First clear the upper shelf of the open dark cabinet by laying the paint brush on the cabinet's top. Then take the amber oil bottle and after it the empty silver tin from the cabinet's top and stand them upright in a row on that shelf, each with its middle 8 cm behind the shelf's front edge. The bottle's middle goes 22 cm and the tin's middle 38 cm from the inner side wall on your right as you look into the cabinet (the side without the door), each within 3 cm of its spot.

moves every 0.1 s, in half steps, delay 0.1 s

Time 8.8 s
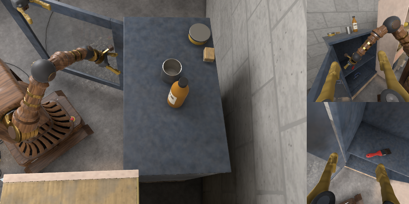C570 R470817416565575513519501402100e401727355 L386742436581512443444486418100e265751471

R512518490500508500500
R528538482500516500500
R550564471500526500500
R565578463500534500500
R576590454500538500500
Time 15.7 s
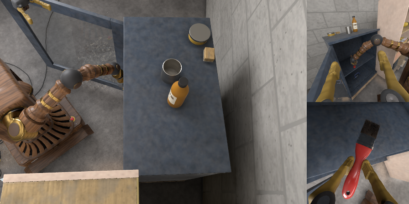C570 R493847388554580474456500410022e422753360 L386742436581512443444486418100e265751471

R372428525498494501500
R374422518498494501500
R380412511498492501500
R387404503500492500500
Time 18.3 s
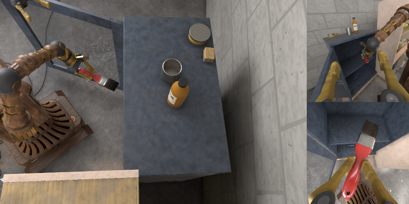C570 R440788384557580482470500405022e380705333 L386737436581512443444486418100e265747471

R498432499e520454519 L496432499e522438504
R498438499e520456521 L497438497e522440506
R498442499e521456523 L497442497e522444506
R498442499e523456523 L497442497e523444508
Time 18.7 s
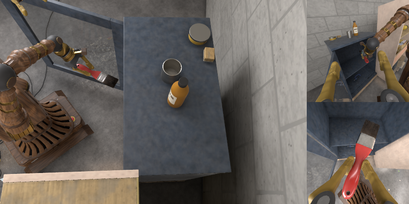C570 R440778384557580482470500405022e380695332 L386727436581512443444486418100e265737470

R497440497e523456523 L497440497e523442508
R497440497e523456523 L498440499e522442506
R497444497e523456525 L496444499e522444506
R498444499e523456525 L496444499e523444508
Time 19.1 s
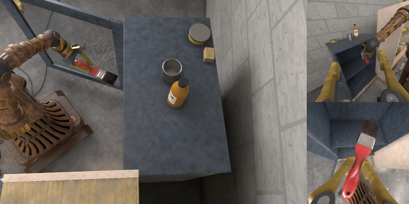C570 R440768384557580482470500405022e380686332 L386717436581512443444486418100e265728470

R498444499e524456527 L495444497e523444508
R498442499e524456527 L497442497e525442508
R498444499e524456527 L497444497e525442508
R497442497e523456525 L497442497e525442508
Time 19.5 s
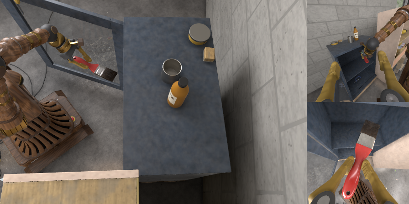C570 R440759384557580482470500405022e380677332 L386708436581512443444486418100e265719470

R497444497e523456525 L497444497e525442508
R497440497e525456524 L496440499e525442508
R498440499e525456524 L496440499e525440508
R498444499e526456526 L496444499e525442508
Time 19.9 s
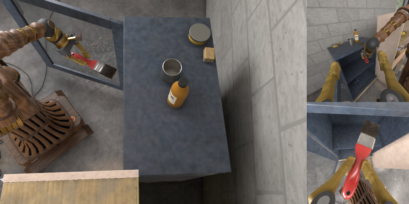C570 R440750384557580482470500405022e380668332 L386699436581512443444486418100e265710470

R498454499e526458532 L497454497e524448510
R497468497e526472532 L497468497e524462510
Re525490530
hold
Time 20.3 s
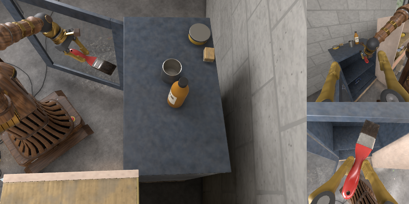C570 R440744384557580482470500405022e380659332 L386692436581512443444486418100e265702470

hold
R498496499500500500500
hold
R498496499
hold
R498484507
R502466522
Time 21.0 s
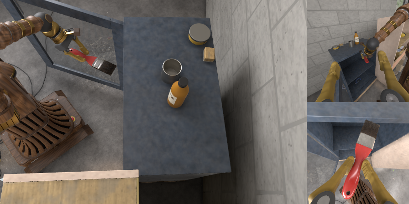C570 R440743384557580482470500405022e380658333 L386692436581512443444486418100e265701471

R510442537
R521420544500502500500
R538412531500504500500
R555414510
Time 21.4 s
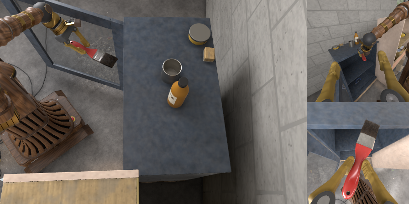C570 R443734390557580481469500405022e381658333 L386692436581512443444486418100e265701471

R575428477500504500500
R591444446500506500500
R600462418499506498500
R601478401499506498500
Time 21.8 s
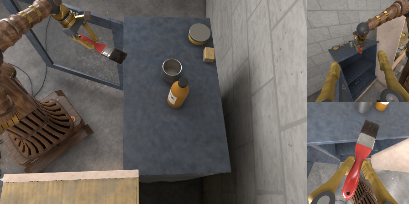C570 R455723387555581480466500406022e386659331 L386692436581512443444486418100e265701471

R598492390499506498500
R596502384499506498500
R594508382499506498500e573522457
R591514381
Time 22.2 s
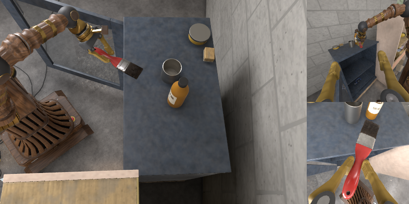C570 R472722370555580478464500407022e393659321 L386692436581512443444486418100e265701471

R589516380500506500500
R587520380
R587520380499506498500
R587524380
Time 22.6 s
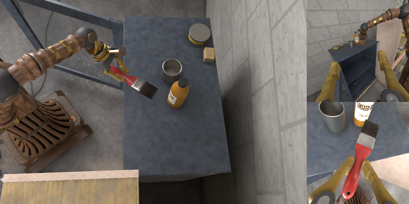C570 R487725351554581477461500408022e401661309 L386692436581512443444486418100e265701471

R587526380499506498500
R585532381e575550473
R581534388499506498500
R575540396
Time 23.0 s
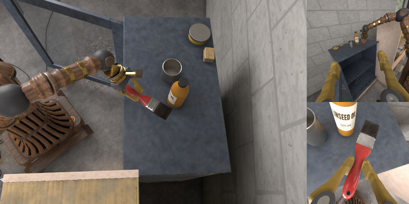C570 R502730332554581475459500409022e408666300 L386692436581512443444486418100e265701471

R564542409499504498500
R550544426
R535542447
R520536467
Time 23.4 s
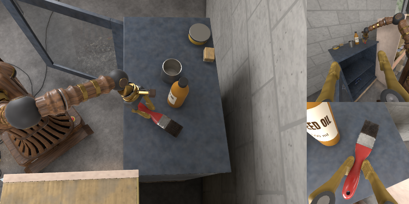C570 R513737318553581474457500410022e415672294 L386692436581512443444486418100e265701471

R508526483
hold
hold
hold
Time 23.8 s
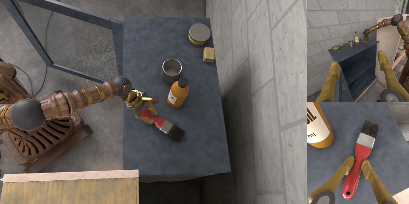C570 R515742316554580474457500410022e417674293 L386692436581512443444486418100e265701471

R497498497500502500500
hold
hold
hold
hold
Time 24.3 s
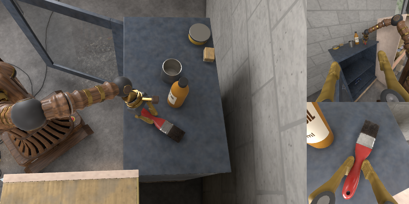C570 R515742316553580474456500410022e418674293 L386692436581512443444486418100e265701471

R495502497
R495506497
R495510497
R497510497
R497510497
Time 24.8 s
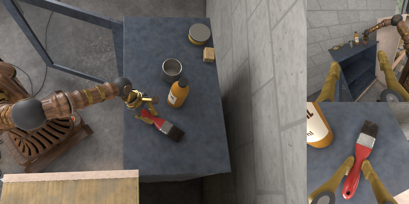C570 R515743316553580474456500410022e418674294 L386692436581512443444486418100e265701471

R495512497
R495512497
R495512497
R497512497
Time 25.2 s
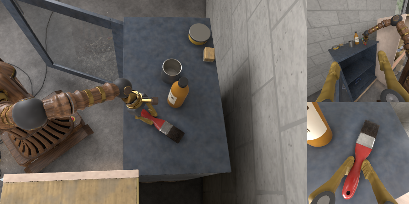C570 R515745316554580474456500410022e418674294 L386692436581512443444486418100e265701471

R495500497 L497500497
hold
hold
hold
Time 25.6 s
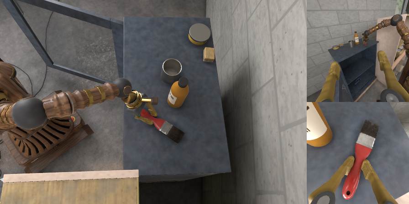C570 R515745316554580473456500410022e418674294 L386692436581512443444486418100e265701471

hold
hold
R497500497500500500539
hold
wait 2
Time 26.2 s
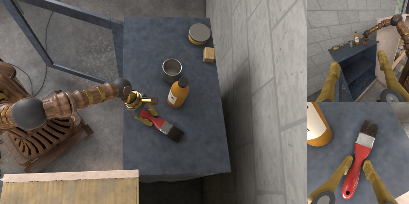C570 R514745315554580473456500410038e418674294 L386692436581512443444486418100e265701471

hold
hold
R496494501
R489476505500498500500
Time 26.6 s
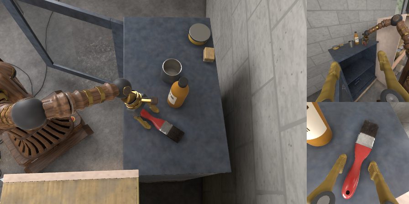C570 R514745315554580474456500410061e418674294 L386692436581512443444486418100e265701471

R481450514500496500500
R478418525499492498500
R483396536499484498500
R502388551499474496500
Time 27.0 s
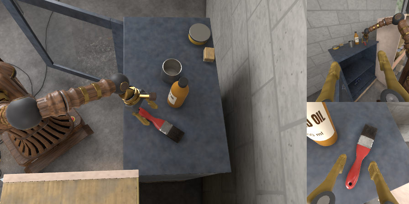C570 R512737318555580475459500409061e415672294 L386692436581512443444486418100e265701471

R522390558499464496539
R538396562498458494500
R545402558498456494500
R541402549498456494500
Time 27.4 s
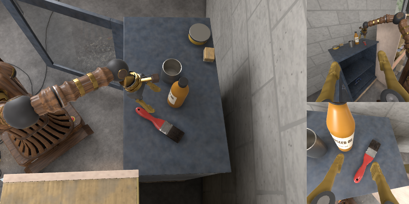C570 R517719328560579486477500403082e414671294 L386692436581512443444486418100e265701471

R531404535498460494500
R517410524501466496500
R506422513501472496500
R500440506501480498500
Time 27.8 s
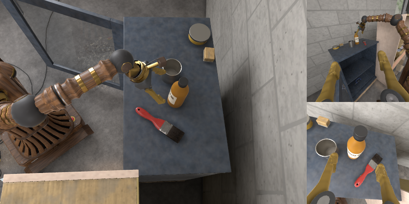C570 R522704334563577499499500400100e418673296 L386692436581512443444486418100e265701471

R496456501499486498500
hold
R494488500
R493496498
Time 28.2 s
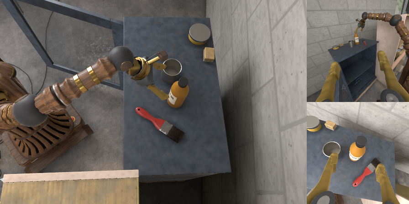C570 R522698335564577504506500400100e419674296 L386692436581512443444486418100e265701471

hold
hold
R508514498
R523530500
R542552503
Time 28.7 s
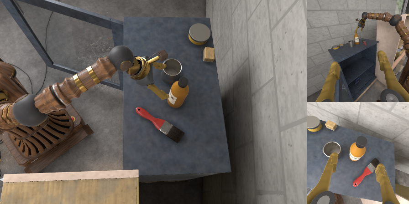C570 R523698335564577504507500400100e419674297 L386692436581512443444486418100e265701471

R553566504
R557574503
R554574501
R548566499
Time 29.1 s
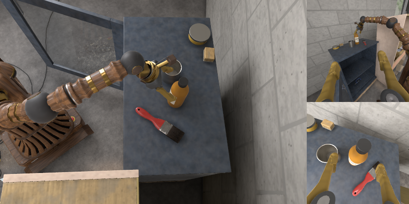C570 R531707337564577504506500400100e425680301 L386692436581512443444486418100e265701471

R539556499
R526544497
R516532498
R503518497
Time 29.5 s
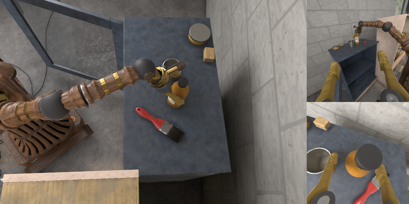C570 R540717337564577504506500400100e432686305 L386692436581512443444486418100e265701471

hold
hold
hold
R488500495500500500460
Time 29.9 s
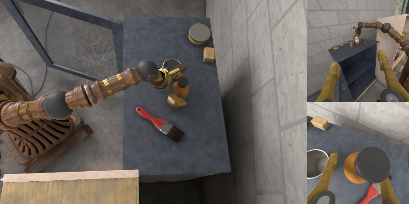C570 R542719337564577504506500400100e433688306 L386692436581512443444486418100e265701471

hold
hold
hold
hold
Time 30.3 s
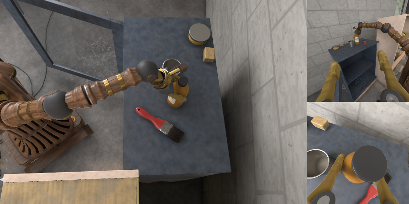C570 R542719337564577504507500400066e433688306 L386692436581512443444486418100e265701471

hold
R489496497
R483478499500502500500
R475456501
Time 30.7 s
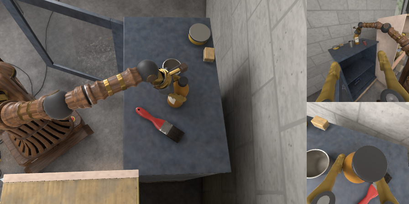C570 R542719337563577504507500400065e433688306 L386692436581512443444486418100e265701471

R454438507499506498500
R429434514499508498500
R403446523499512498500e461452501
R383464528499514498500e448444494
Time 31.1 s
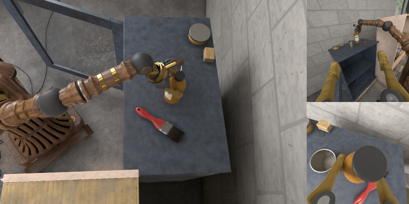C570 R536711339564577502504500400065e430684307 L386692436581512443444486418100e265701471

R371484536499516498500
R364498542500516500500
R363504551500512500500
R365506560500508500500
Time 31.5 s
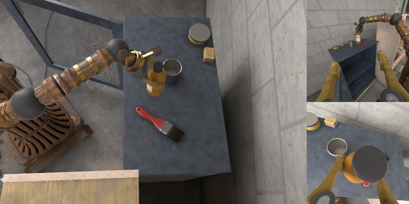C570 R516708346565576497496500400065e417672301 L386692436581512442444486418100e265701471

R372504571500502500500
R380502583500498500500
R388498596501492502500e478484562
R394496604501486502500
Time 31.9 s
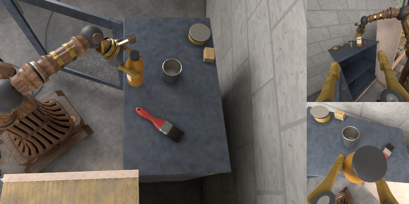C570 R496709358565576496494500400065e404663303 L386692436581512443444486418100e265701471

R400494611501482502500
R405496614500478500500
R411506612500476500500
R417518606500472500500
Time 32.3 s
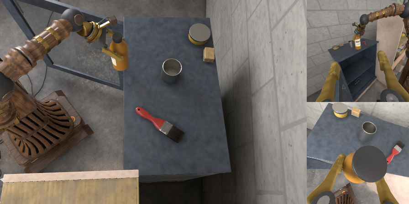C570 R481709376565576502504500400065e398660309 L386692436581512443444486418100e265701471

R426544585500470500500
R438568561500468500500
R453596532500468500500e534516524
R466616505501468502500
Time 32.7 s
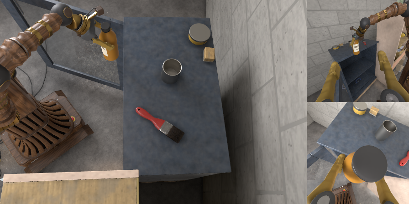C570 R470717390564576513520499402065e394659315 L386692436581512443444486418100e265701471

R480628481501470502500
R490632463501472502500
R495632452500476500500
R499630446500478500500
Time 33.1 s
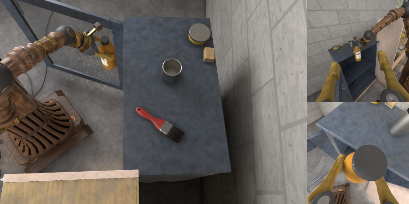C570 R467737388561576524536500407065e397660313 L386692436581512443444486418100e265701471

R504630439498480501500e546524552
R505626436497482503500e594546509
R508626433499482502500e638574459
R512626432501484502500e655598430
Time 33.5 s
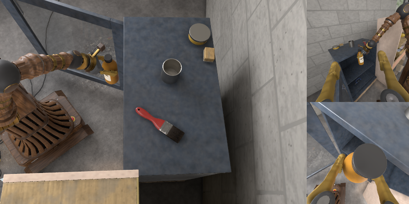C570 R469758379558576529546499411065e400661316 L386692436581512443444486418100e265701471

R518626431502486501500
R520622432500488500500
R526620428500492500500
R533618424
